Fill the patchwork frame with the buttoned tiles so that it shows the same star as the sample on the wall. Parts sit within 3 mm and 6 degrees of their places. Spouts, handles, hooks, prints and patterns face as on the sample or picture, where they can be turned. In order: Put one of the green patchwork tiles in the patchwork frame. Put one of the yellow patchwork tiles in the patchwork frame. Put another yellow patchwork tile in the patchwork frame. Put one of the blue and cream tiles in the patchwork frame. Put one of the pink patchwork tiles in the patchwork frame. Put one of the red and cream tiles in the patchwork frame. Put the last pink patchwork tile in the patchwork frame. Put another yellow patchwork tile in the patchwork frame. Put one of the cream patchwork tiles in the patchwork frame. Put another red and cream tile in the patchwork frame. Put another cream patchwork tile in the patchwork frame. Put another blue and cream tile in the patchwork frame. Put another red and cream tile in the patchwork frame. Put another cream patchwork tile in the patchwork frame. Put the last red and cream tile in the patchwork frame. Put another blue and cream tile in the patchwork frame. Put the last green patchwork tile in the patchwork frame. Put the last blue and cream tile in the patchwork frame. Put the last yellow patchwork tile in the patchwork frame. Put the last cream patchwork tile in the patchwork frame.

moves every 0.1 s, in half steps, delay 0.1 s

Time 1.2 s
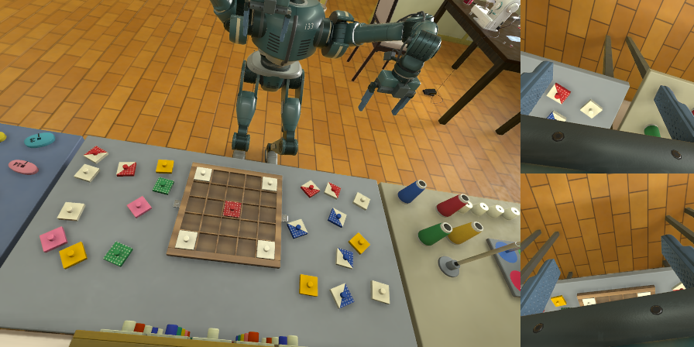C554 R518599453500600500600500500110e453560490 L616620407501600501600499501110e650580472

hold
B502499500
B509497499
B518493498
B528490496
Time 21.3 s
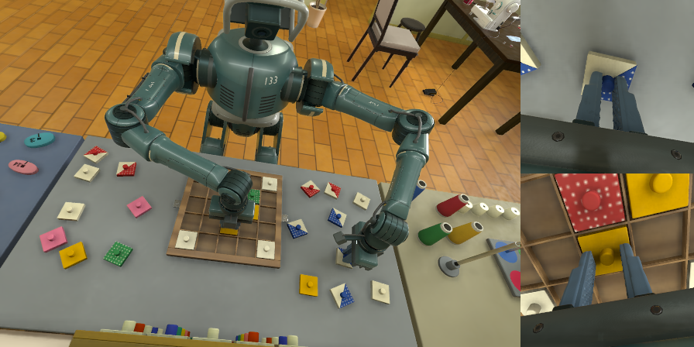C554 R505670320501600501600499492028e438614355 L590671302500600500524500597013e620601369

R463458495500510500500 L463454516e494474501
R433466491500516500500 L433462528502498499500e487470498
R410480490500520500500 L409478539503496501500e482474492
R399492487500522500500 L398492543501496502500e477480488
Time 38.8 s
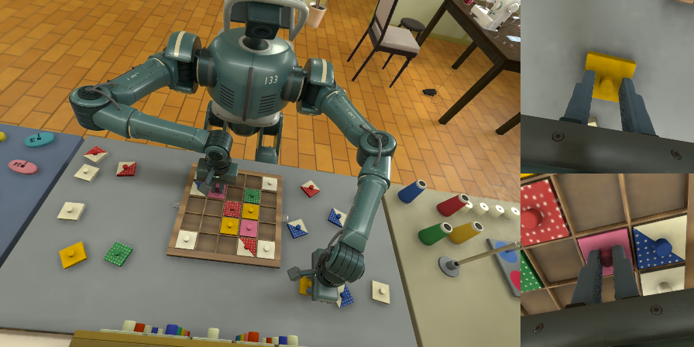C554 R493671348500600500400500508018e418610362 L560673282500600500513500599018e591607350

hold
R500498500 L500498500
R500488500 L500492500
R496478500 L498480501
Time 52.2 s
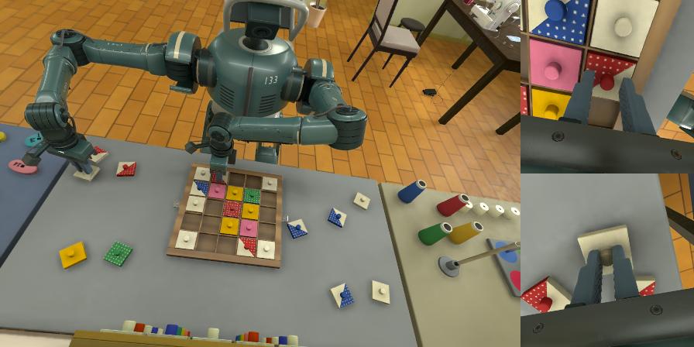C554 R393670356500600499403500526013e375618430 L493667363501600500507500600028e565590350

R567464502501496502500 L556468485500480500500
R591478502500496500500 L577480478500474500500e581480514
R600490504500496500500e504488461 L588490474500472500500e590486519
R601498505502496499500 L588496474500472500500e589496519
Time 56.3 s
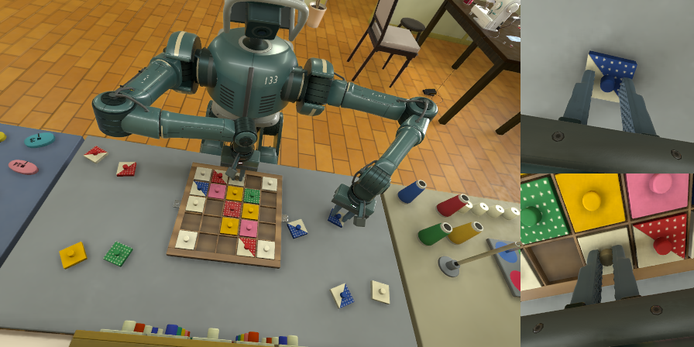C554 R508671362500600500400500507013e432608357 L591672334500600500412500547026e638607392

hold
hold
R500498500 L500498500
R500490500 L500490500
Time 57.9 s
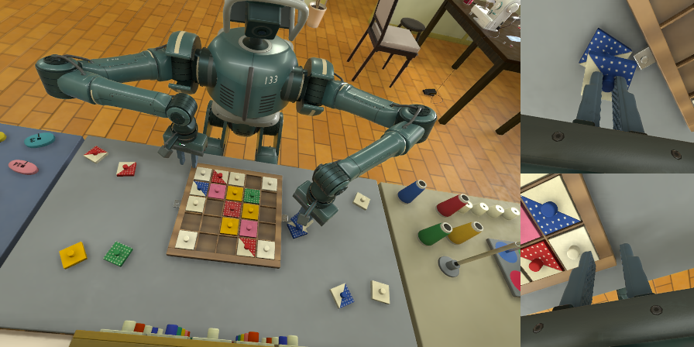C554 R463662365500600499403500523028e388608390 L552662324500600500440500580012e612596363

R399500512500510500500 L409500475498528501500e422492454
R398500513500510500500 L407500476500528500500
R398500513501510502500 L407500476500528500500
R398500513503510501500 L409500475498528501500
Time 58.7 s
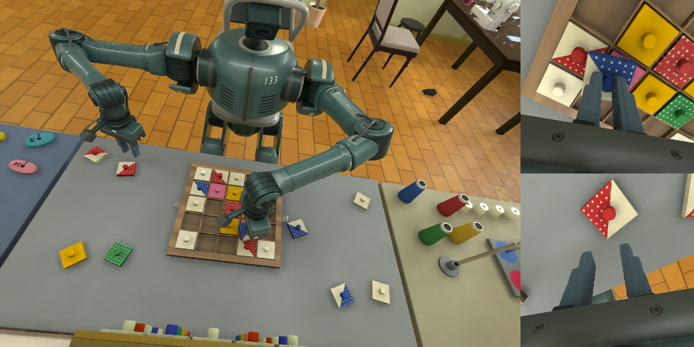C554 R418662371500600500407500537028e375618435 L512662313501600500478500598012e575598348

R400500514501510502500 L411500476500528500500
R411500513500510500500 L419500478500528500500
R427500513500510500500e509512536 L433500482498526501500
R450500509 L456500488498520501500
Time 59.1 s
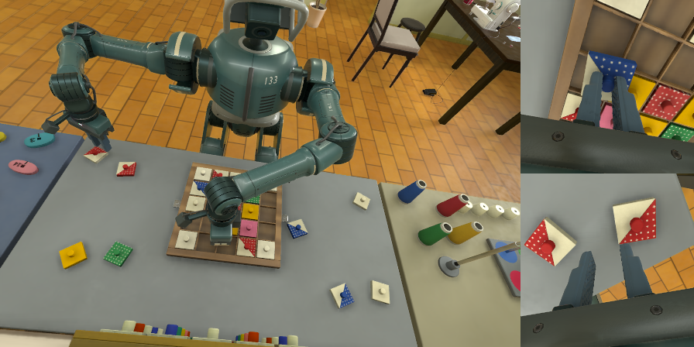C554 R398662374500600500410500544028e377620446 L494662309501600501499499600012e555603348

R470500503499504503500 L473500492498514501500
R487500501 L488500495
R496498500500502500500
hold
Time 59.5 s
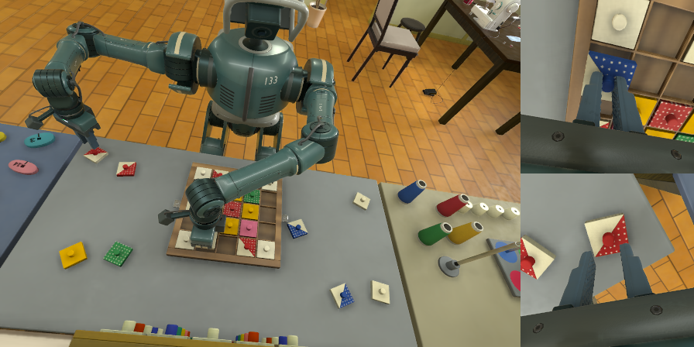C554 R392662375500600500411500546028e377621448 L488662307500600500508500600012e551604348

hold
R500510500 L502506499
R499522498 L502514499
R499532498 L503524501502498499500
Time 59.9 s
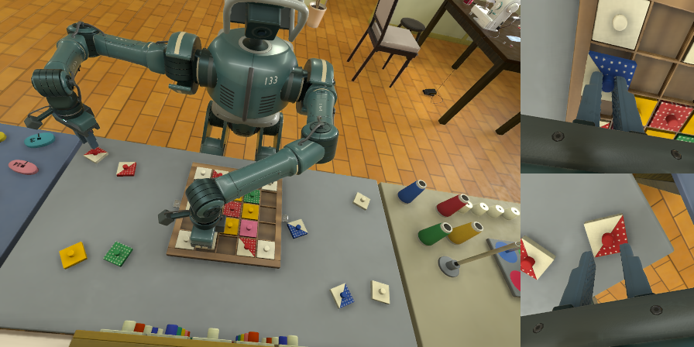C554 R392663375500600500412500547028e377621448 L489663307500600500507500600012e551604348

R499536498 L501528502
R502534499 L500526500
R500528500 L500520500
R500520500 L500514500
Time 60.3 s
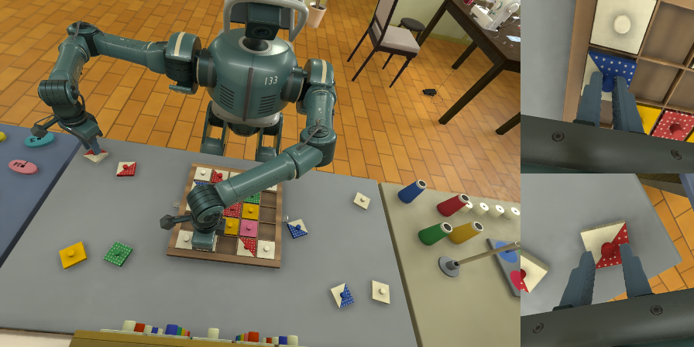C554 R392670374500600500412500547028e377620449 L489669307501600500506500600012e551607348

R500512500 L500510500
R500506500
hold
hold
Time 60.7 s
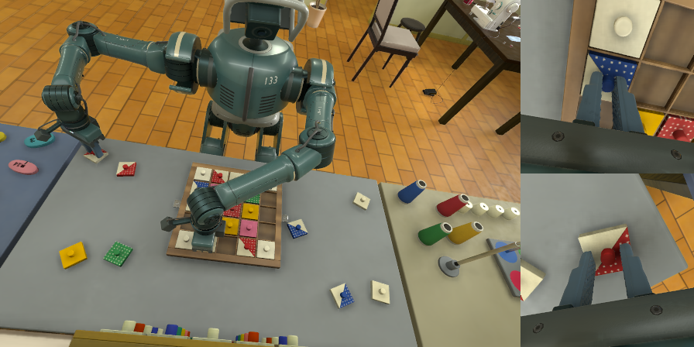C554 R392673374500600500412500547028e377620449 L489670307500600500506500600012e551608348

R500500500500500500472 L500502500500500500515
hold
hold
hold
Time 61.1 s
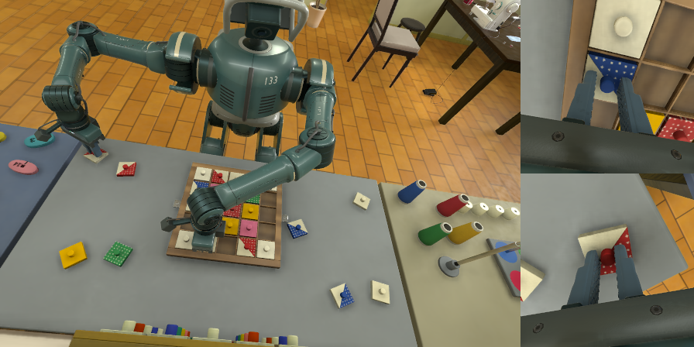C554 R392673374500600500412500547014e377620449 L489671307500600500506499600027e551608348

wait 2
R500498500 L500498500
R500488500 L500490500
R503478498 L503480501
R520464496500498500500 L514468497500502500500
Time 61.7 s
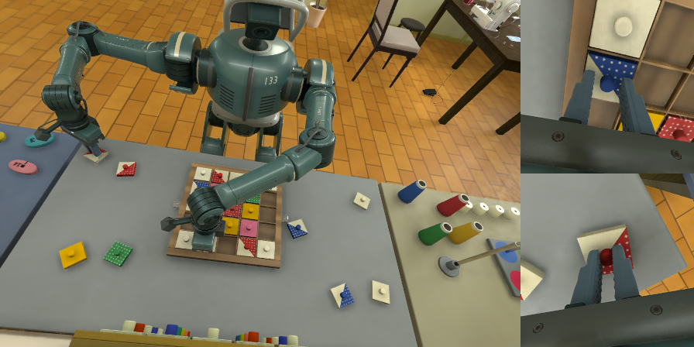C554 R392671374500600500412500547013e377620449 L489669307500600500507500600027e551607348

R541458491500496500500 L530460492
R569466484500494500500 L557464487501502497500e546470500
R592480481500492500500 L579478481500504496500
R605490478500492500500 L591490479500504496500
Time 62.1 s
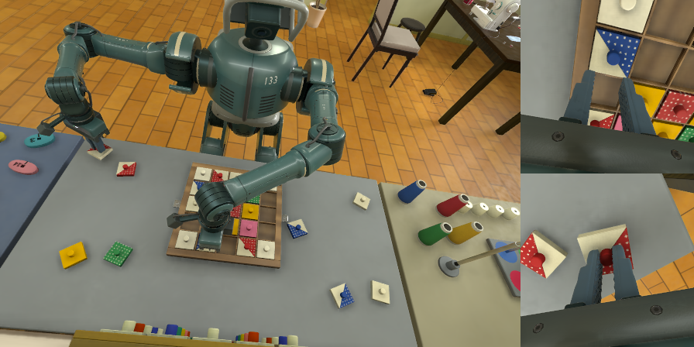C554 R403664372500600500410500544013e376619440 L498662305502600500508500600027e560601347

R606498478502492499500 L594498480500504496500
R606500478500492500500 L593500478500504496500
R606500478500492500500e511476400 L591500479500504496500
R606500478500492500500 L591500479500504496500
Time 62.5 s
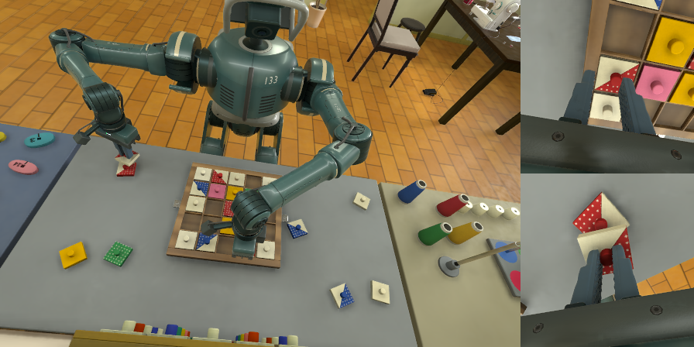C554 R426663367499600500407499538013e376615420 L518661301505600500511500599027e575600348

R606498478499492498500 L594500480500504496500
R609500478499490498500 L594502480500504496500
R606500478500490500500 L593500478
R605500476500492500500e562476390 L593500478501504497500
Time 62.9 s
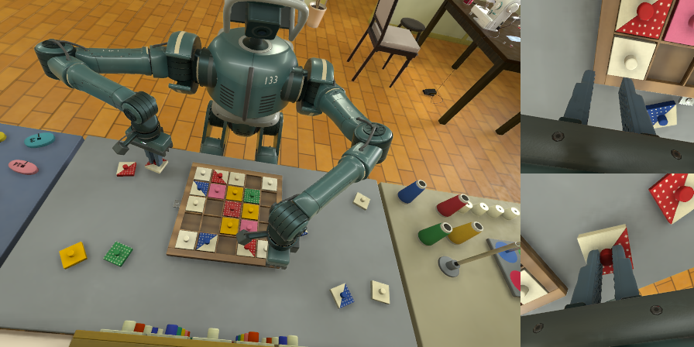C554 R450663363499600500405499531013e385610395 L538661296507600499514500599027e588601350

R607500475499492498500 L593500478500504496500
R605498476499492498500 L591500479498504497500
R606500478499492498500 L591500479498504497500e538496515
R606500478500492500500 L593500478500504496500
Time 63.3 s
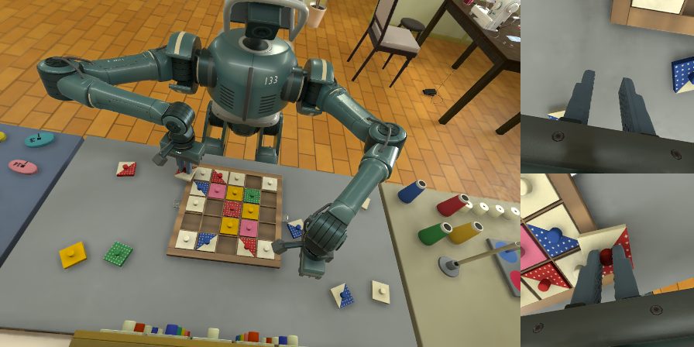C554 R473663358499600500403499526013e402606374 L558661292509600498517500599027e597601353

R606500478500492500500 L591498479500504496500
R606500478499492498500 L591500479498504497500
R606500478499490498500 L591500479498504497500
R606500478499490498500 L591498479500504496500
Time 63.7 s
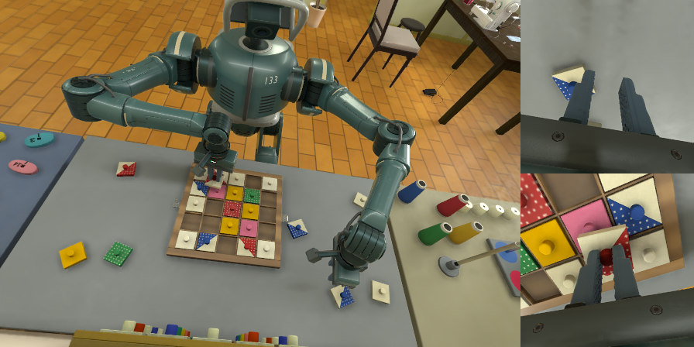C554 R496663354499600500402499520013e424606360 L578661287512599498520500598027e604602356

R606500478499492498500 L591500479500504496500
R608498477500492500500 L591500479498504497500
R605498476500492500500 L592500481497504495500
R593500478499492498500 L582498482
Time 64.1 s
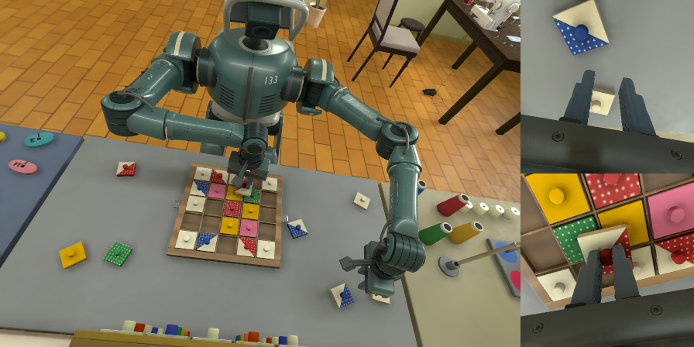C554 R520663349499600501401499513013e447606355 L597661282514599497523500597027e607604357

R575500483499492498500 L563498486498502497500
R551500488499494498500 L542498488498504497500
R530500492497496499500 L528500493
R513500495
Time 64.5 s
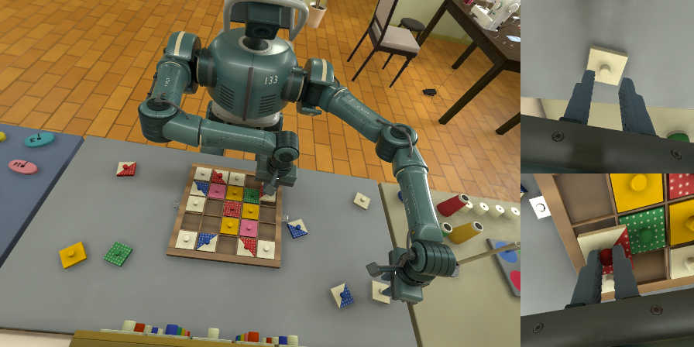C554 R534663346500600500400500509013e459607355 L610661279516599495525500597027e606606357

R503498498500498500500
L500500500
R500500500500500500500
R500502500 L500502500
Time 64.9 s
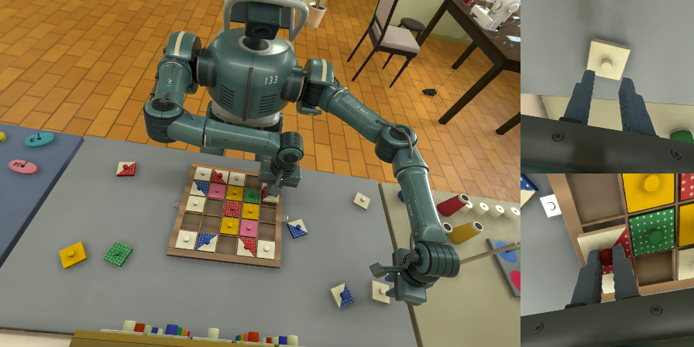C554 R535663346500600500400500508013e460606355 L611661279516599495526500597027e606606357

R498508501 L501510497
R497514504502500499500 L503522496502500499500
R498522501 L503532496
R498526501 L505538497
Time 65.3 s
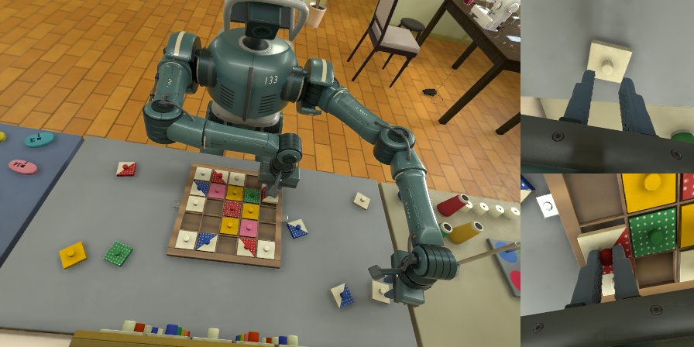C554 R535666346500600501400500508013e459608355 L611665279517598496525500597027e605608356

R500526500 L506536499
R500522500 L504530500
R500514500499500498500 L503520498
R500508500 L503512498
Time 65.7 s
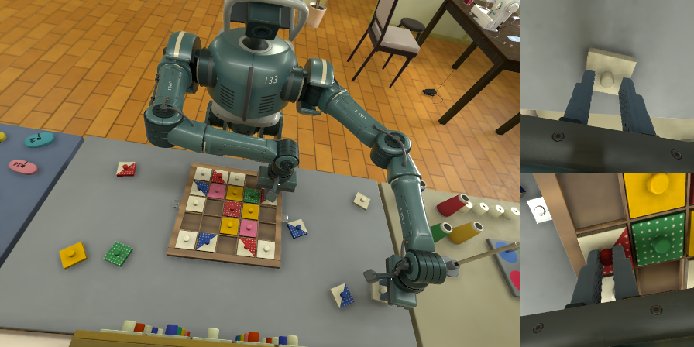C554 R535670346501600500400500508013e459610354 L612672278517598496525500597027e605611355

hold
hold
hold
R500500500500500500515 L500500500500500500472
hold
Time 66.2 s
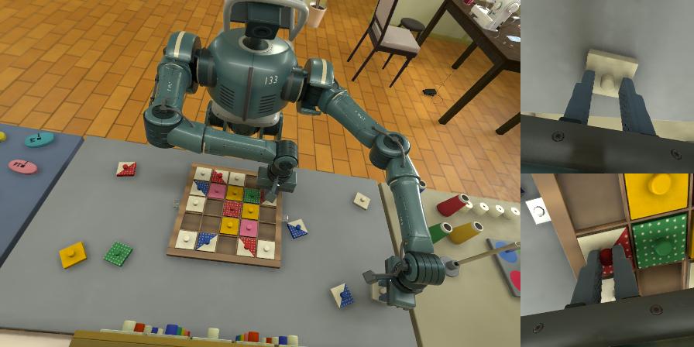C554 R535671346501600500400501508014e459611354 L612672278517598496526500597027e605612355

hold
hold
hold
hold
R500496500 L500494500
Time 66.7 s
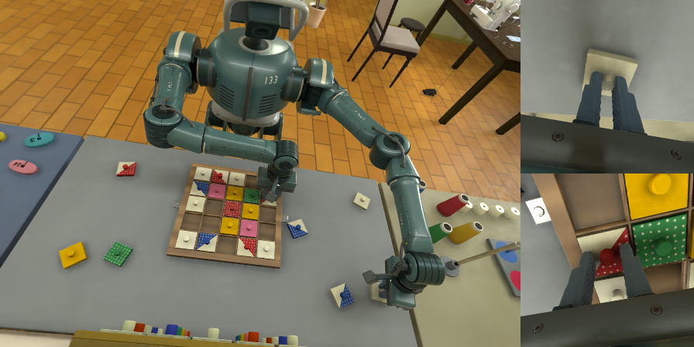C554 R535671346501600500400501508028e459611354 L612672278517599496526500597013e605612355

R500486500 L500486500
R490472503 L490472503500498500500
R472460504 L476458506
R446460509500498500500 L454456512500498500500
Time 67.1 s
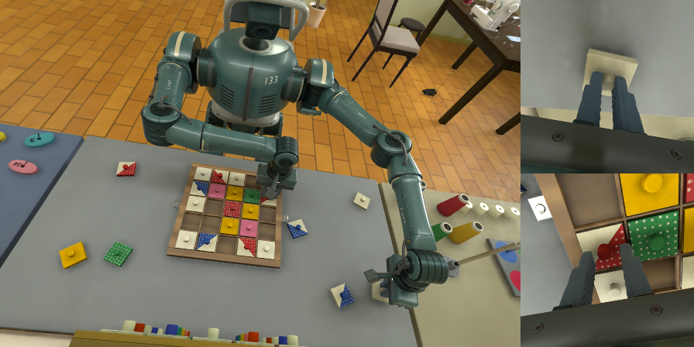C554 R531664347501600500400501508028e456608354 L609665279517598496525500597012e605609356

R418474513500496500500 L426468518500496500500e503470505
R403488515500494500500 L407484522500496500500e497472504
R397496516e400492517 L400494526500496500500
R395500517501496502500 L400500526501496502500
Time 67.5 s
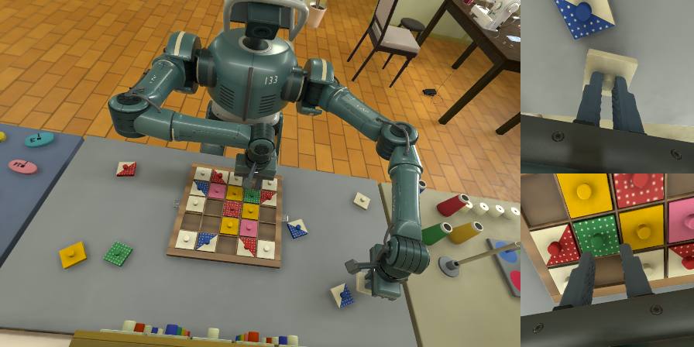C554 R513662349501600500400501505028e436605357 L592662283518598496522500598012e605603357

R395500517501494502500 L400500526501494502500
R397500516501494502500 L399500524
R397500516501496502500 L399500524500496500500
R398500518503496501500 L402500525501496502500
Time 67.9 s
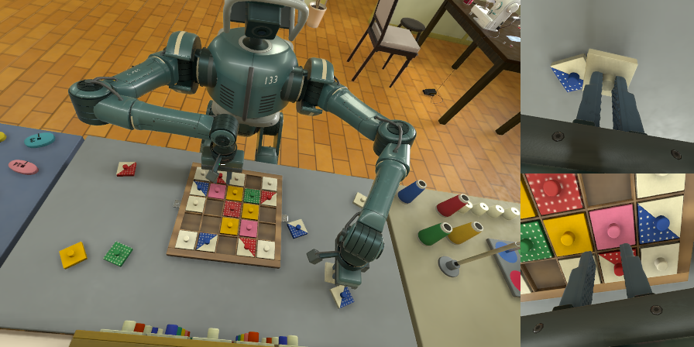C554 R490662353500600500400500501028e415606365 L570662289518598497519500598012e600601354

R398502518503494501500 L402500525501496502500
R397502516500494500500 L402500525500496500500
R397500516500496500500 L400500526500496500500
R397500516501496502500 L402500525501496502500e440490483
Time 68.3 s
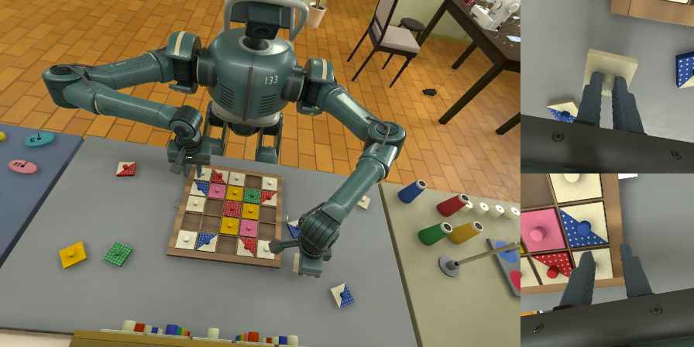C554 R468662356501600500400501497028e395609380 L549662295518598497516500599012e590600351

R397500516501494502500 L401502523501494502500e435490486
R397500516 L401500523500494500500e433498487
R400500517500496500500 L402500525500496500500
R400500517501494502500 L402500525500496500500
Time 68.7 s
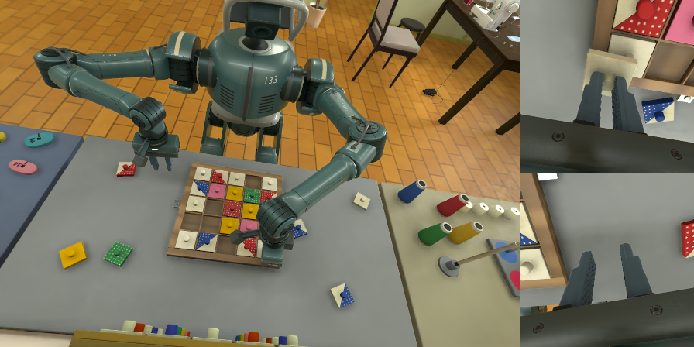C554 R445662359501600500400501494028e382612401 L528662300518598498512500599012e576599348

R397500516 L402500525500496500500
R405500514500496500500 L410500523500496500500
R418500513500494500500 L420500521
R439500509 L440500515499498503500
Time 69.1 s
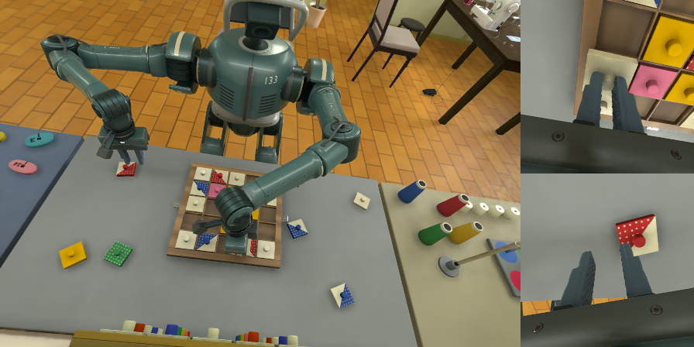C554 R425662362501600500401501490028e376616420 L508662305518598499509500600012e560601347

R458500507 L462500510499496503500
R477500504501498502500 L480500504500498500500
hold
hold
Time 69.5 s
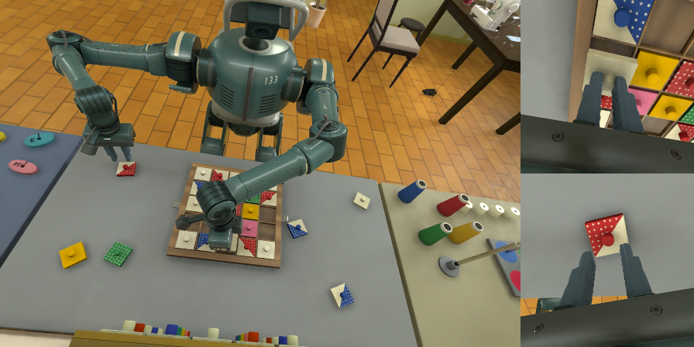C554 R419662363500600500401500488028e376616425 L503662306518598499508500600012e555601348

hold
hold
hold
R500510500 L500506500
R500522500498500501500 L500516500
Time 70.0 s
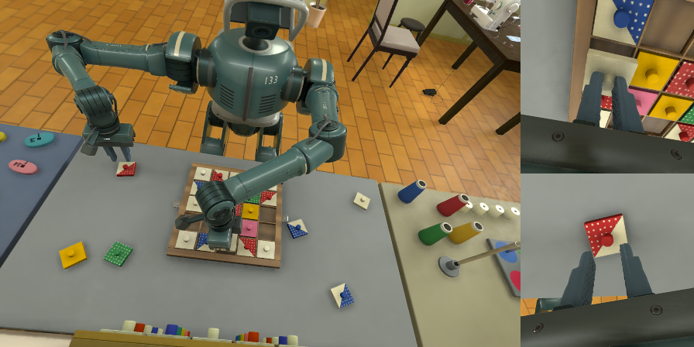C554 R419662363500600500401500488028e376616425 L503662306518598499508500600012e555601348

R500532500 L500524500
R499536498 L500526500
R500536500 L500524500
R500528500 L500520500
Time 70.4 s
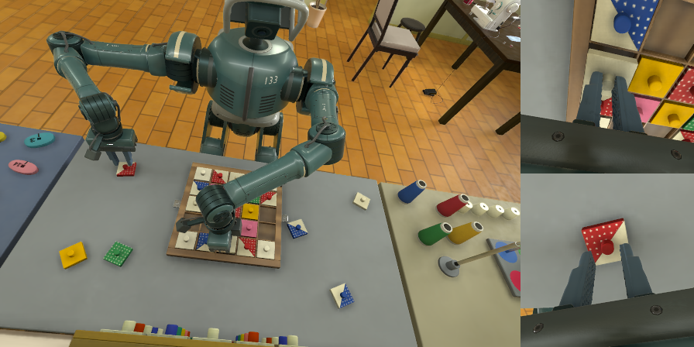C554 R419669363499600500401499488028e376617425 L503667306518598499508500600012e555604347

R500520500 L502514499
R500512500 L500508500
L500504500
hold
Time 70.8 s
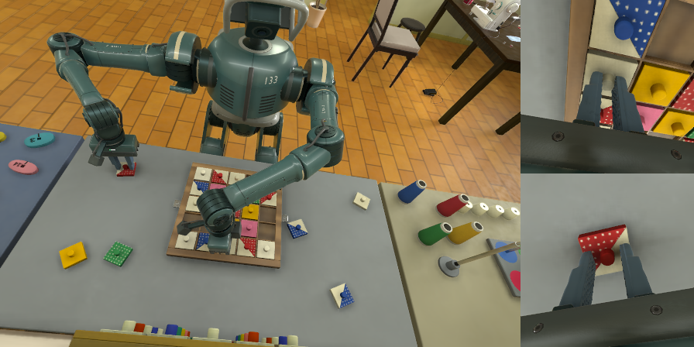C554 R419673363499600500401499488028e376618426 L503670306518598499508500600012e556605347

R500500500500500500472 L500500500500500500516
hold
hold
L500500500
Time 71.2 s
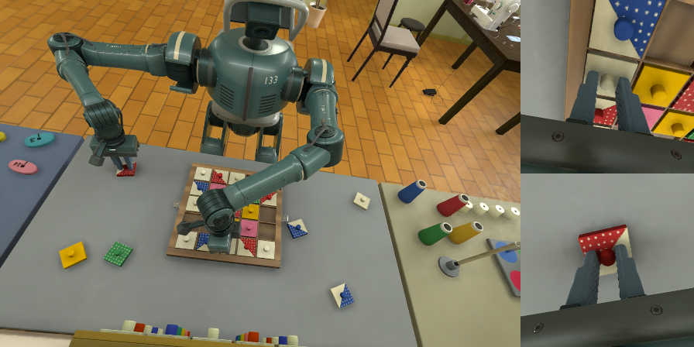C554 R419673363499600500401499488013e376618426 L503670306518598499508500600028e555605347

R500498500
R500490500 L500492500
R503478496 L503482501
R515464490 L511470503501496502500
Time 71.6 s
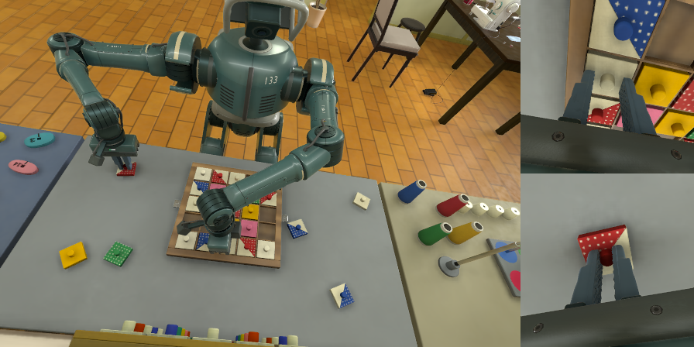C554 R419671363500600500401500488013e376618425 L503669306518598499508500600028e556604347

R530456479500504500500e507484459 L524464507502492503500
R554464461500506500500e514478426 L547466515500486504500
R575478445500506500500 L567478522501484506500
R584490437500508500500 L577492524501482506500
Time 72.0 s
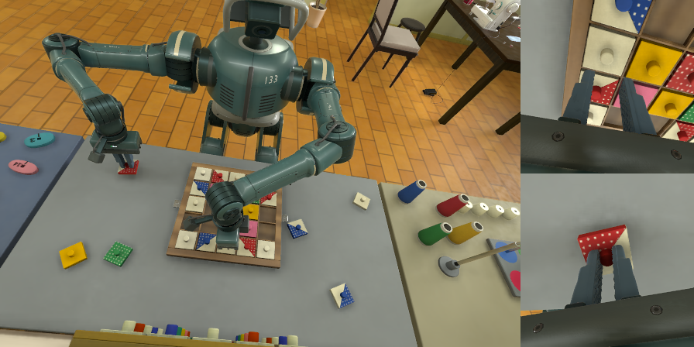C554 R427664357499600500400499491013e378614410 L510662309515599500500500600028e568599348

R584496437500508500500 L580498524499482507500e595482514
R584500437499508498500 L580500524499482507500
R582500438497508499500 L580500524501484506500
R584500437498508501500e562486410 L580500524501484506500
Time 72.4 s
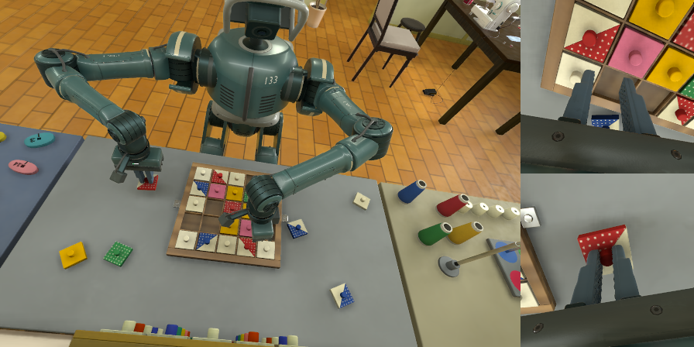C554 R446663344500600500400500497013e388612389 L527661314509600501487500599028e589597351

R585500439498508501500e568486417 L580500524499482507500
R585500439499506498500e569488427 L579500523499482507500
R581500439499506498500e572492435 L577500524498484505500
R570498445498508501500e571498442 L566500520498484505500
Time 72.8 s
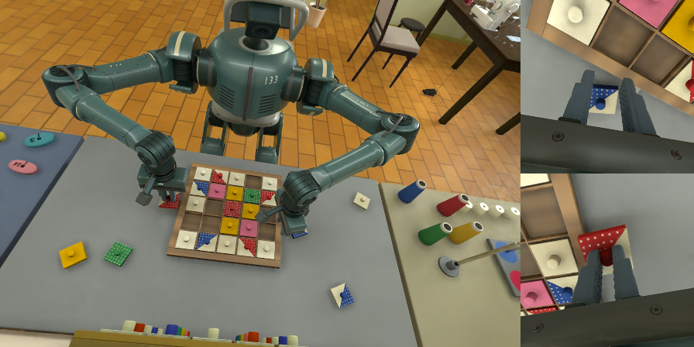C554 R464663330500600500400500503013e404609372 L545661319504600501475500597028e607597360

R560498455498508501500e560502455 L555500517498484505500
R543500470e540502473 L538500511500488504500
R524500482499504498500e523496487 L523500508501492502500
R511500491e510498494 L511500503500496500500
